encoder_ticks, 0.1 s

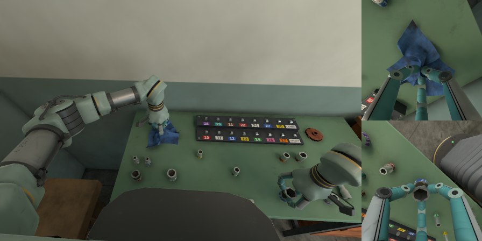R joints 66 80 -97 136 -139 84 115, 281 -353 66, 0 3 -100, -19 98 3, 30, tips 0 -25 145, 18 11 144, -20 11 144. L joints 67 25 -81 82 -144 104 104, 538 125 41, 0 1 -100, 18 98 1, 6, tips 0 7 147, 11 -7 148, -11 -6 148. Torso joints 475. Base. Camera 102 2 645, 63 4 -77, 6 -100 0
2801,2959,946,3598,461,3007,3358,30,0,-25,145,18,11,144,-20,11,144,2809,2327,1125,2984,414,3233,3226,6,0,7,147,11,-7,148,-11,-6,148,475,0,0,2048

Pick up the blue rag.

2830,2888,1004,3598,549,3015,3394,15,0,11,123,-19,-14,109,21,-14,105,2883,2348,1130,3039,447,3304,3221,0,0,5,146,8,-5,146,-4,-3,147,475,0,0,2048
